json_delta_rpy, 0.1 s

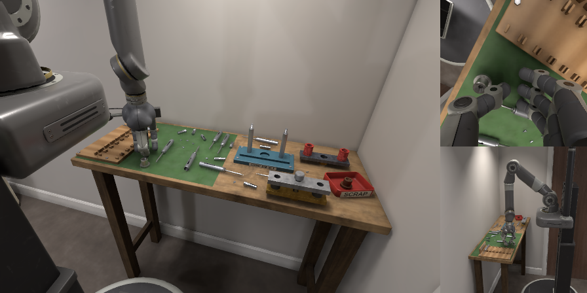R 411 9 854, 6 3 -100, 91 41 7, 10, tips 0 -17 175, 30 17 177, 0 16 178, -30 17 178. Base. Camera -189 -354 1254, 85 14 -51, 18 -98 2

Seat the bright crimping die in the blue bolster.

{"arm": {"position": {"x": 0.0, "y": 0.0, "z": 3.9}, "rotation": {"roll": 0.0, "pitch": 0.0, "yaw": 0.2}, "grip": 0.09, "middle": {"middle_x": 0.0, "middle_y": 1.0, "middle_z": -0.1}}}
